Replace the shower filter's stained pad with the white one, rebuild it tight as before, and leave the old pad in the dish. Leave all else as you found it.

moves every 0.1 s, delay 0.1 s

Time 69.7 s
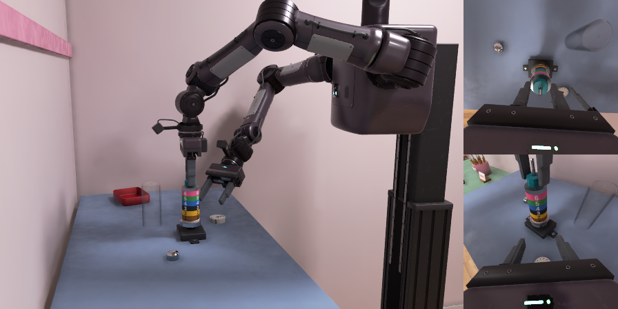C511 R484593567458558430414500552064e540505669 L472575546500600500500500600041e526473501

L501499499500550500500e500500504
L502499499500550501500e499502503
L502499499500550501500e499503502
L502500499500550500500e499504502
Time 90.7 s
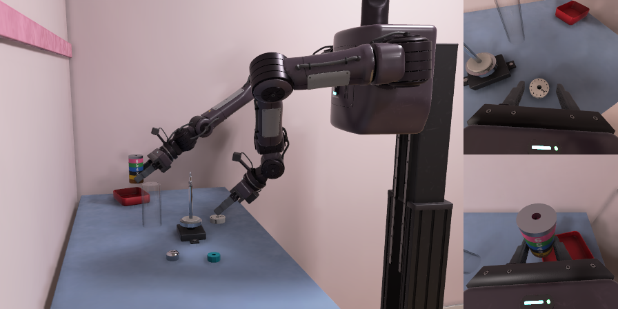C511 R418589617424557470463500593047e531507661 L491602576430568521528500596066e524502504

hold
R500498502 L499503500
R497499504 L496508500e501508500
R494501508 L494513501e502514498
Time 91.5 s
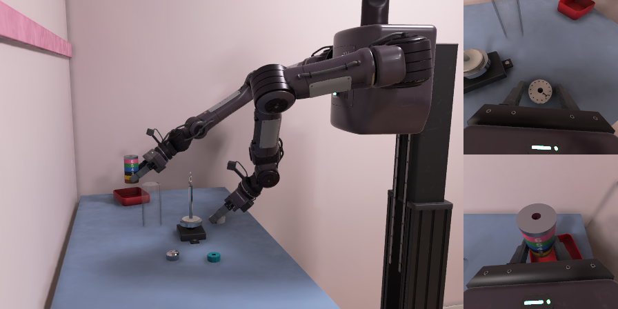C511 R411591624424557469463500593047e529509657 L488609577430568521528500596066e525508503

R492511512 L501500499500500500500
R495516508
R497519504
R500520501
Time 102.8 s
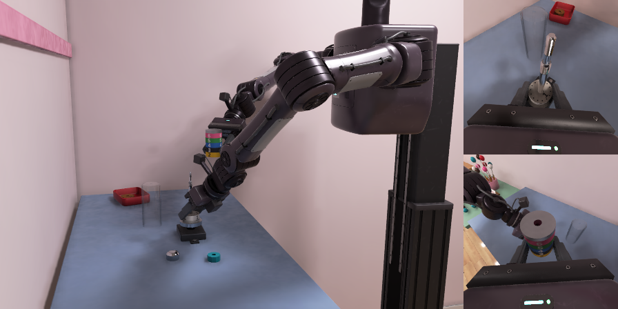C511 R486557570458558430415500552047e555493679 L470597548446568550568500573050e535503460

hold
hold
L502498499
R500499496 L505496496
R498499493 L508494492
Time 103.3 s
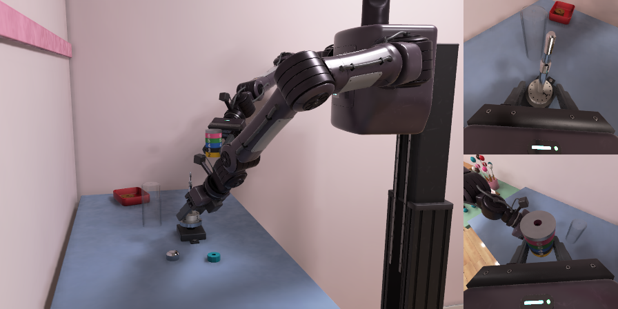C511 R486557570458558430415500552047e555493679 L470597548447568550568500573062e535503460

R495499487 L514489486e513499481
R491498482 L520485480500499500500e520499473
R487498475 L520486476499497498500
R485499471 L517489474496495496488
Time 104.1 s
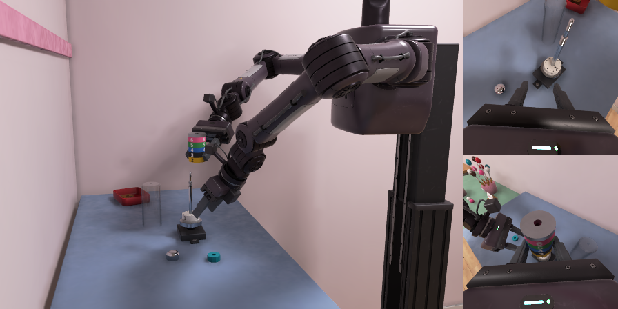C511 R474558549458558430414500552047e532492664 L482590528450580533554499584050e546495445

R493504486 L507497473493488489500
R496507491 L507498474494488489500
R499507496 L507499476494488489500e493490507
R501506499 L507500477495487488500
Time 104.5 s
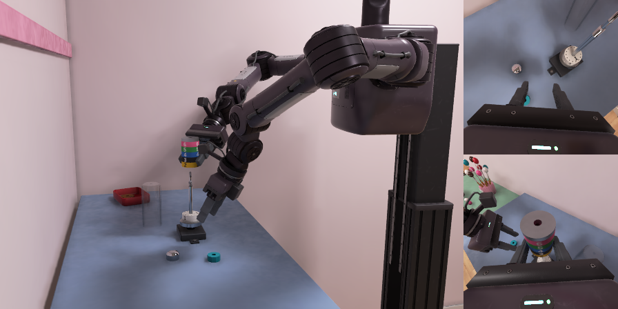C511 R471560545458558430414500552047e528493660 L484589517458589519540499592050e546492445

R501503500 L506503479495487488500
L506506482496488488500
L506508485497488488500
L506512488498488488500
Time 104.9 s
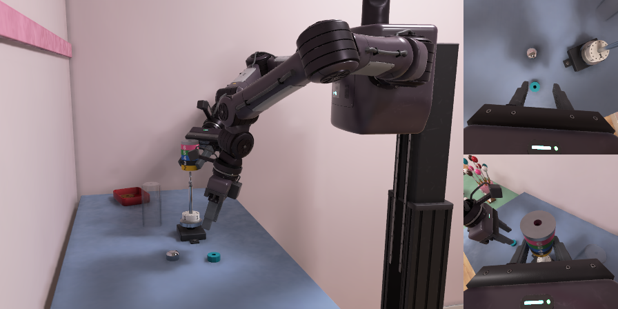C511 R471562545458558430414500552047e528494659 L487591508473596506521500598050e543490448

L506515491498488488500
L505517494498488488500
L504517497499489489500
L504516499500491491500
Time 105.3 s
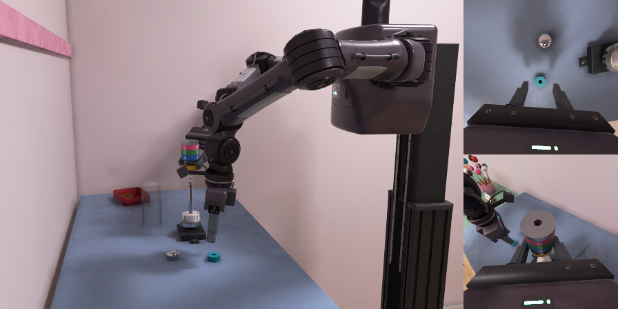C511 R471562545458558430414500552047e528494659 L489599505493600500501500600050e537494456

L503511499500494494500
L502506499500497496500
L502502500
hold
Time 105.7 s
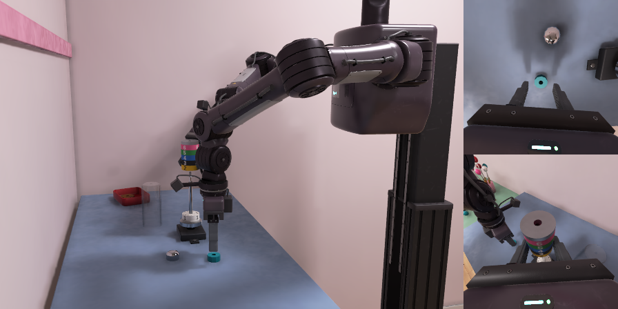C511 R471562545458558430414500552047e528494659 L489603504500600500495500600050e535497458

hold
hold
R501504500 L501504500
R501509500 L501510500
R501515501 L501514500
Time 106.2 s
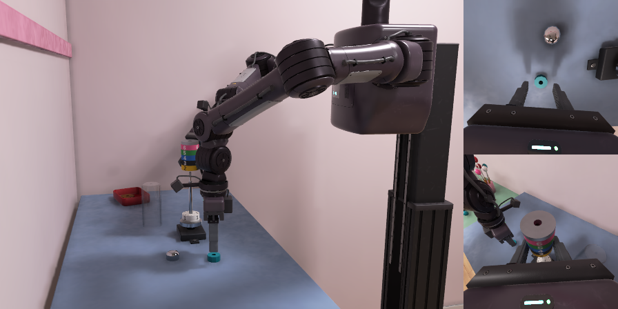C511 R471562545458558430414500552047e528494659 L489604504500600500495500600050e535497459

R501519501 L501514500
R501519500 L501511500
R501517500 L501508500500499500460
R502513500 L502504500500499500460
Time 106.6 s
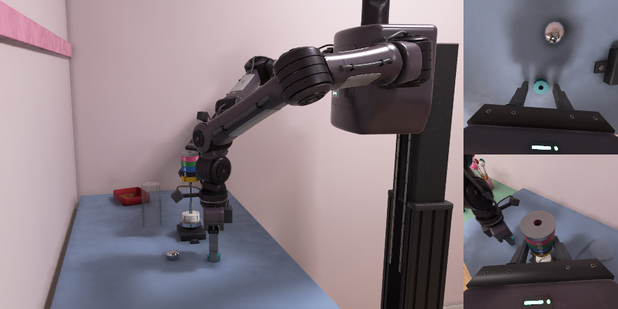C511 R471571545458558430414500552047e527499657 L489610505500600500495500600050e534501460

R502509500 L501500500500500500460
L501499499
L501499499500500500460
hold
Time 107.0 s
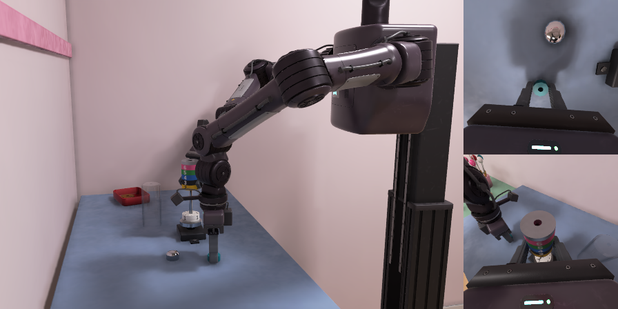C511 R471575545458558430414500552047e526500657 L489611504500600500494500600031e534501461

hold
R501499500
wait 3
R501502500
R501505500
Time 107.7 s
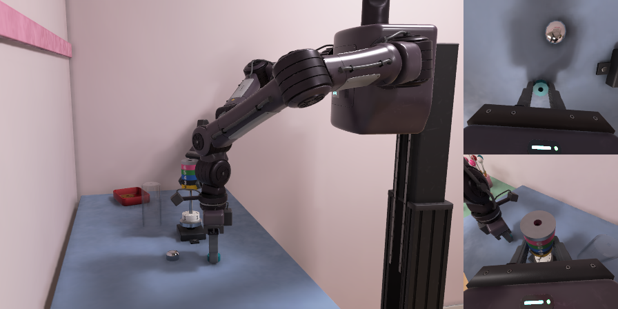C511 R471575545458558430414500552047e526500657 L489611504500600500494500600031e534501461

R501507500
R502507500
hold
hold
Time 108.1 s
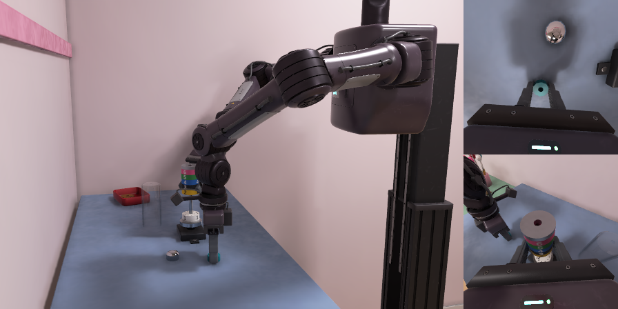C511 R471579545458558430414500552047e526502656 L489611504500600500494500600031e534501461

hold
hold
R501502500
R501507500
R501512500
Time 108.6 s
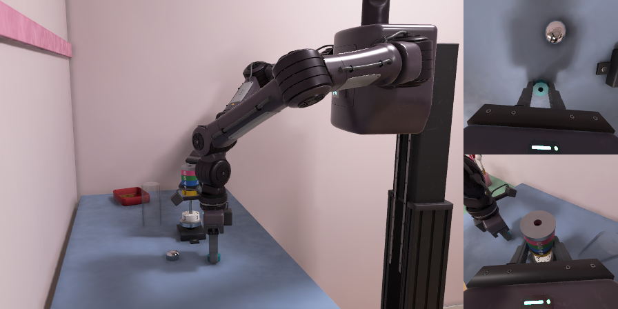C511 R471580545458558430414500552047e526502656 L489611504500600500494500600031e534501461

R501516500e495505492
R501517500e495505492
R501516500e497509493
R502516501
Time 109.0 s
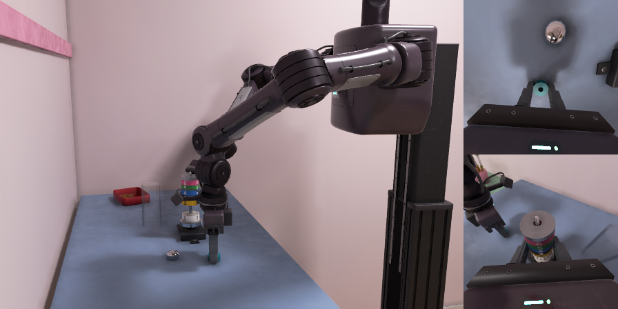C511 R471587545458558430414500552047e525505653 L489611504500600500494500600031e534501460

R502514500
R501510500
R501506500
R501502500
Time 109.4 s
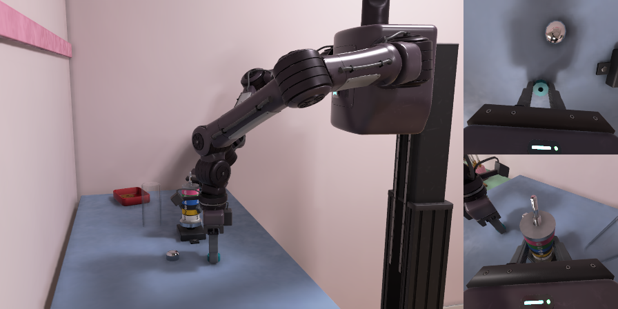C511 R471593545458558430414500552047e524509651 L489611504500600500494500600031e534501460

hold
hold
R501500500500500500515 L501494500500499501500
L501486500500497501500
L501474500500493500500e500487497
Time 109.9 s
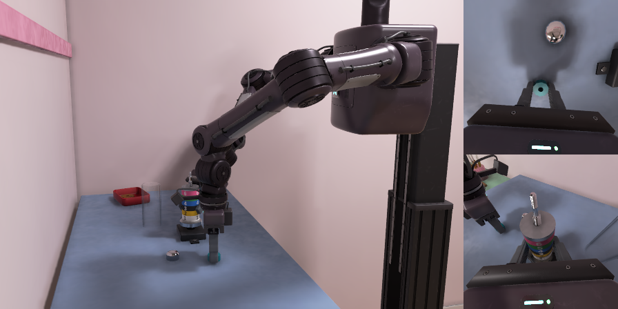C511 R471593545458557430414500552047e524509651 L489609504499600500493500600031e535500459

L502463500500490499500e502481495
L502454500500489499500e503480493
Re499500498 L501450501500487500500e504479494
L499449505500485500500e501475500
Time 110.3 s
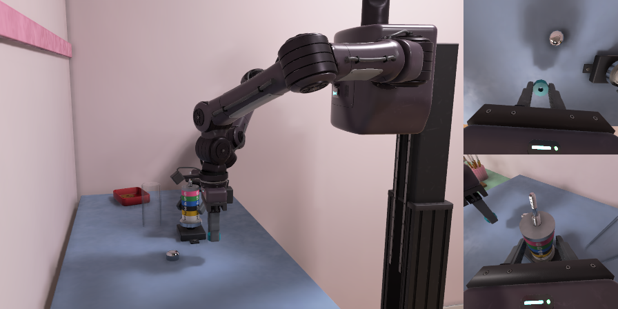C511 R471593545458558430414500552062e524509651 L489592505500600500478500597031e537491455

R502499501 L497449511500485500500e497464510
R504498505 L493454520500484500500e492460522
R507497512 L489460528500483499500e489468529
R513495522 L486468537500484499500e486477537
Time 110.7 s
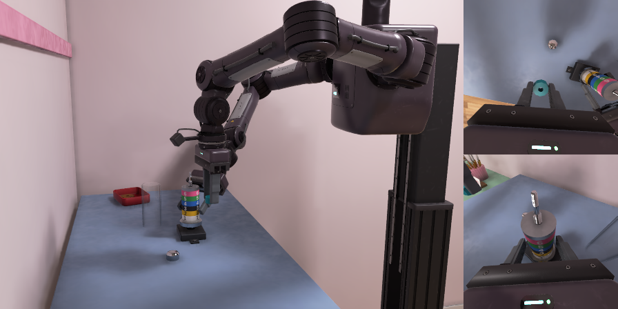C511 R472593545458558430414500552062e525509652 L487573509499600500457499590031e536478459

R518494529 L484476542500485500500e484484543
R517493533500501500500 L483482545500486501500e485488547
R512494533500502500500 L482487546500486501500e487492550
R501497529500505500500 L483490542500487500500
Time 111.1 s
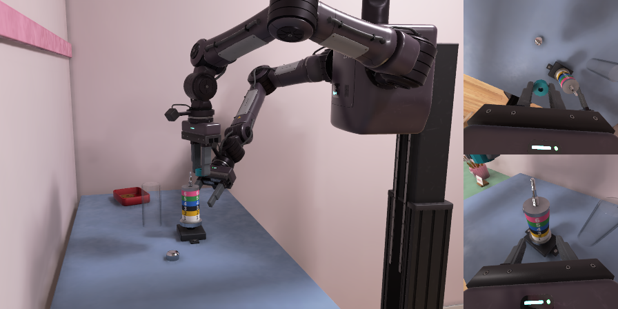C511 R479591559457558431415500553062e535505665 L479561530500600500435500576031e529469482

R486498524500508500518 L485492535500489500500
R471500520500511500500 L489500525501491501500
R460501518500514500500 L494507515501492501500
R458502516501515500500 L498511507500494500500
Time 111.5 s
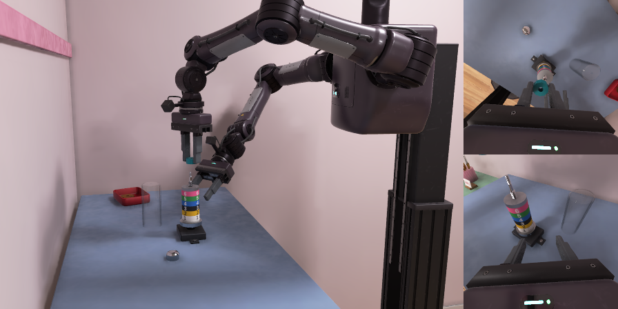C511 R472590570449557436422500562065e537504667 L473559544500600500424500565031e526471494

R463501513501513500500 L500511503500496500500
R474500510500509500500 L501506500
R485500506500506500500e493500493
R494499503
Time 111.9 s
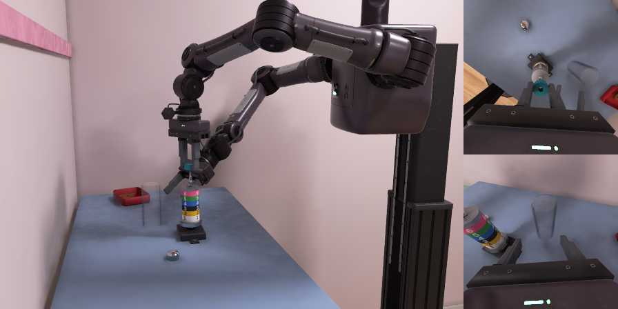C511 R455592576438558447435500576080e533506663 L472564546500600500420500560031e525474497

L502499499
hold
hold
L502503498
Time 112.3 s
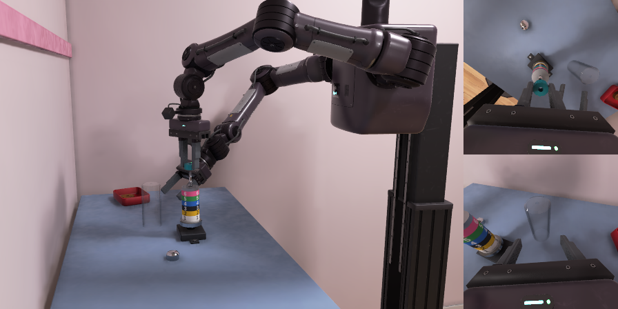C511 R454591577437558448437500577080e533506663 L472563546500600500420500560031e525474497

L502507498
L501510499
L501510499
L502511499
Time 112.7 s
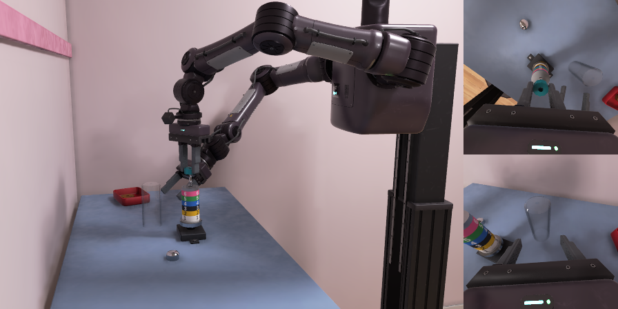C511 R454591577437558448437500577080e533506663 L472568546500600500420500560031e525476497

L502511499
L502510499
L501510499
L501509499
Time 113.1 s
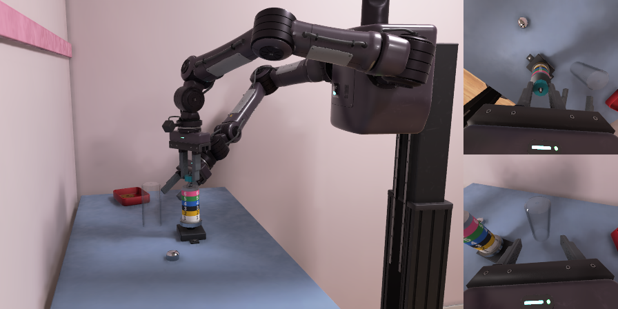C511 R454591577437558448437500577080e533506663 L472572546500600500420500560031e524478497

L501507499500503500500
L501504499500522500500
L501501499500543501500
L501501500500552501500e503486510
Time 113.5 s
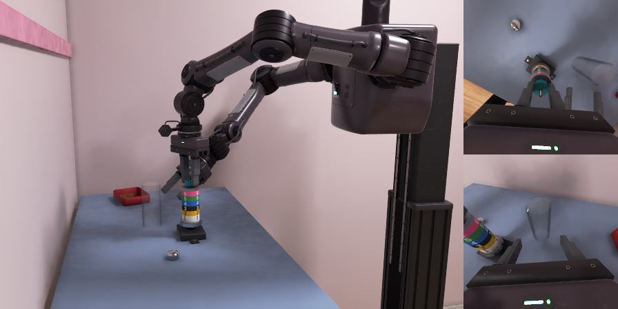C511 R454591577437558448437500577080e533506663 L472575546500600500436500577031e524480498

L501501500500553500500
L501501500500553500500e502494508
L501501500500553500500e500501504
L501501500500554500500
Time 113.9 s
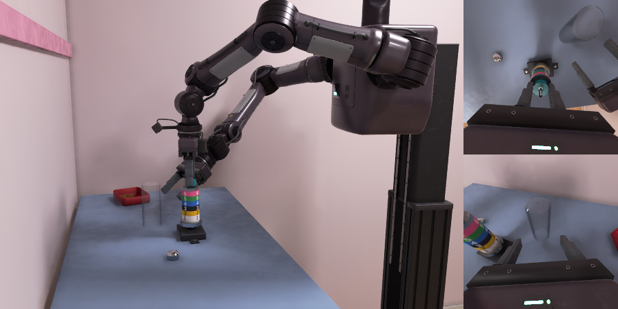C511 R454591577437558448437500577080e533506663 L472575546500600500522500598031e525474501

L501501500500554500500e500501504
R501500500 L501501500500553500500e499505501
L501501500500553500500e499504502
L502501500500554500500e499504502
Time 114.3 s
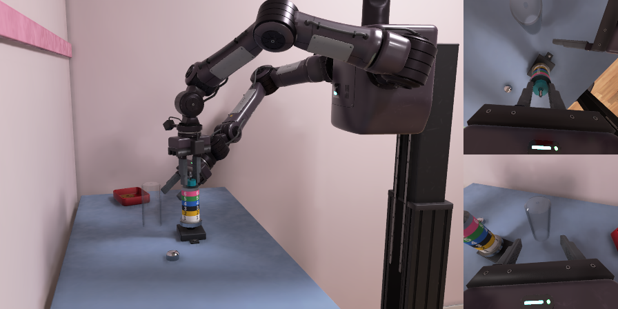C511 R454592577437558448437500577080e533506663 L472575546500600500587500550031e526473502

L502501499500553500500e499504502
L502501499500553500500e500501504
L502501499500553500500e500500505
L502501499500553500500
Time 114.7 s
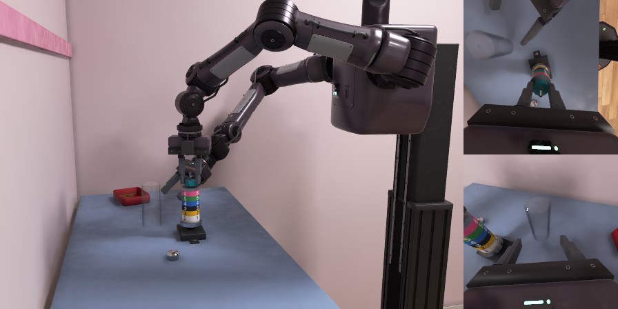C511 R454592577437558448437500577080e533506663 L472575547500600500598500481031e526473502

L502501499500550500500
L501501499500531500500
L501501499500511500500
hold
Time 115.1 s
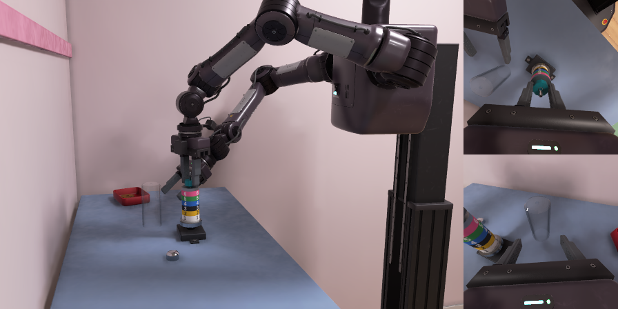C511 R454592577437558448437500577080e533506663 L472575546500600500572500430031e527469504

hold
L501501499500500500510
hold
hold
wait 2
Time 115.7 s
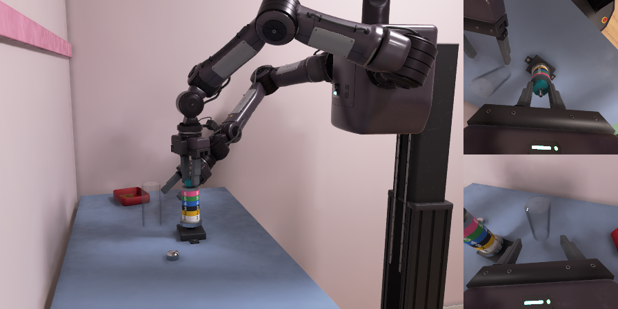C511 R454592577437558448437500577080e533506663 L472575546500600500571500430031e527469504

hold
L502499500500487500500
L502498500500466500500
L502499499500452501500
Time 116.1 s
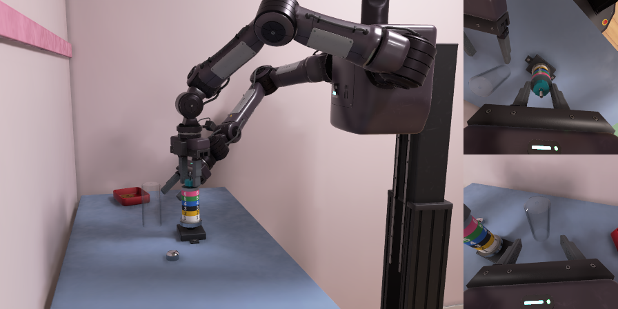C511 R454592577437558448437500577080e533506663 L472575547500600500577500436041e527470504

L502499498500448501500
L502499498500448500500
L501499499500448500500
L501500499500448500500
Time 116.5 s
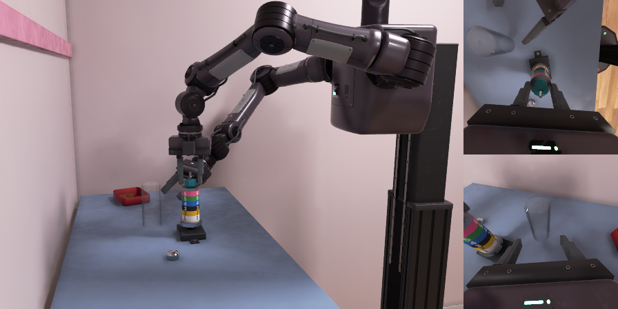C511 R454592577437558448437500577080e533506663 L472575547500600500600500507041e525476500

L502500499500448500500
L502499499500448500500
L502499498500448501500e499508499
L502499498500448501500e500502500
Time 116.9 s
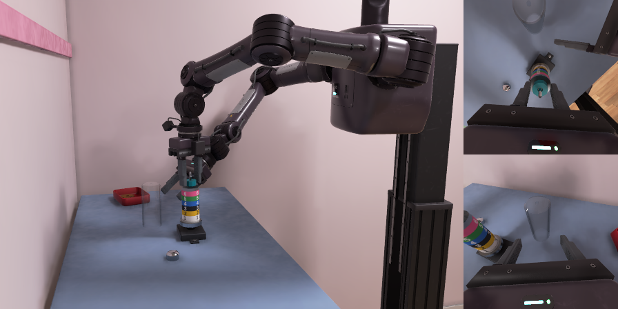C511 R454592577437558448437500577080e533506663 L472575547500600500564500577041e524482498

L501499499500448500500e500502503
L501499500501447500500e499504505
L502499500500448500500e500501503
L502499498500448500500e500501502
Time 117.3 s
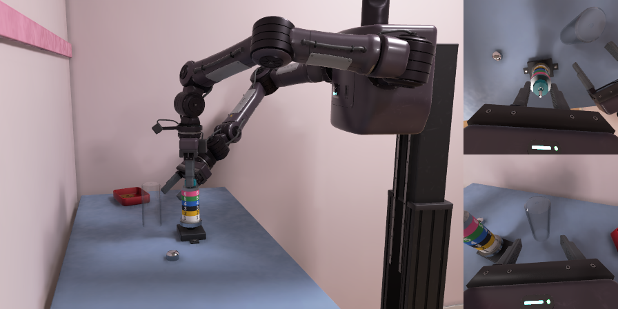C511 R454591577437558448437500577080e533506663 L472575547500600500488500599041e524483497

L502499499500448500500e500502502
L502500499500448500500e500501503
L501500499500448500500e500501504
L501499499500448500500e500501504
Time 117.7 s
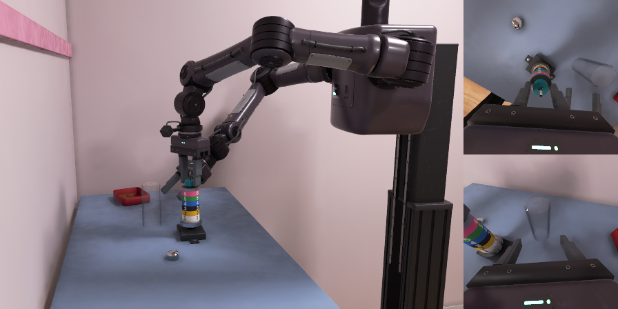C511 R454592577437558448437500577080e533506663 L472575546500600500420500560041e524483497

L502499499500447500500e499504505
L502499499500447500500e499504505
L502499499500448500500e500500504
L502499499500448500500e500501503
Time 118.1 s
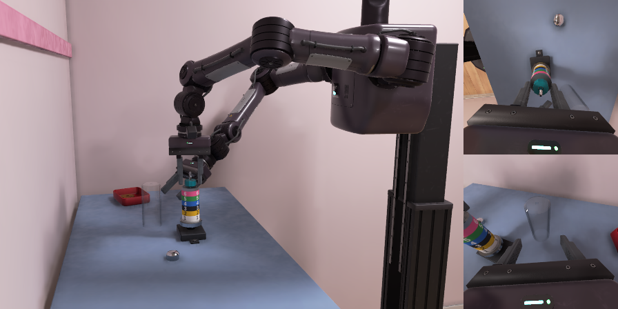C511 R454591577437558448437500577080e533506663 L472575546500600500401500484041e524483497

L501499499500448500500e500502502
L501499498500448500500e500501502
L501499498500447500500e500501502
L502499499500447500500e499505504
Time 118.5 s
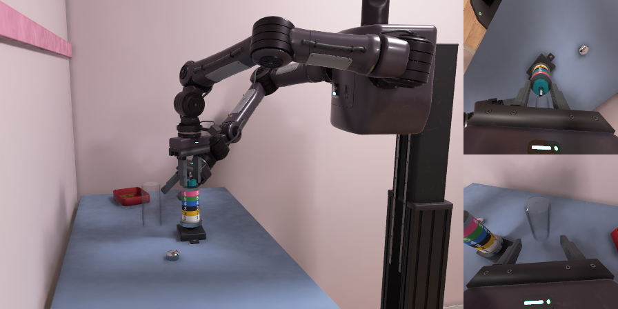C511 R454592577437558448437500577080e533506663 L472575546500600500443500418041e524483497

L502499499500448500500
L502499499500460500500
L502500499500481500500
hold
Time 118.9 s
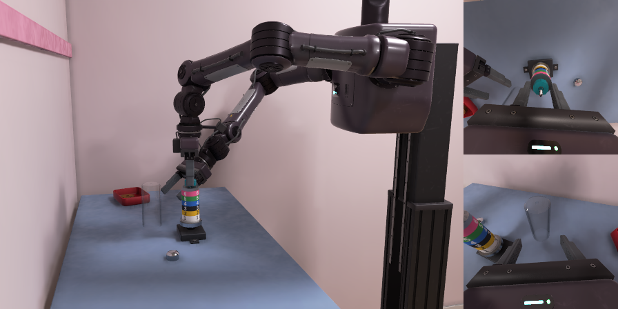C511 R454592577437558448437500577080e533505663 L472575546500600500513500401041e523486496

hold
L502499499500500500460
hold
hold
hold
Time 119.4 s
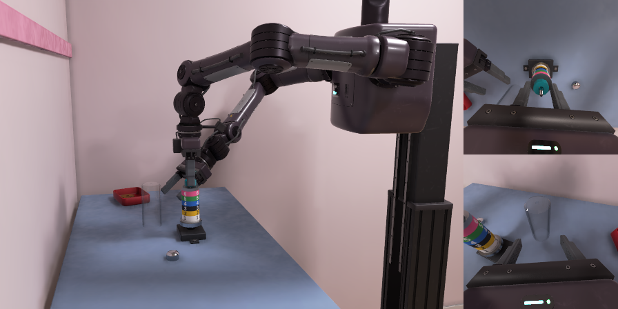C511 R454592577437558448437500577080e533505663 L472575546500600500517500402035e523486497

hold
hold
L502500499500513500500e501494502
L502500499500535500500
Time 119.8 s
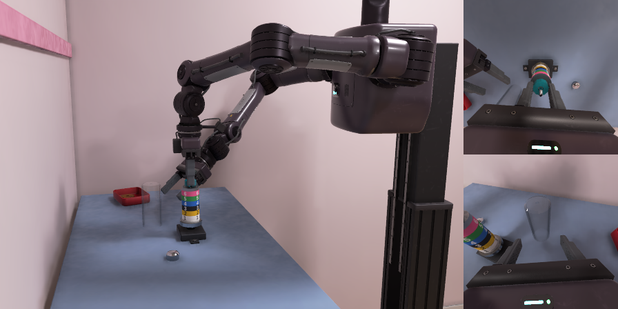C511 R454592577437558448437500577080e533505663 L472575546500600500517500402031e523486497

L502500499500549500500
L502500499500553500500
L502500499500554500500e502488508
L502500499500554500500
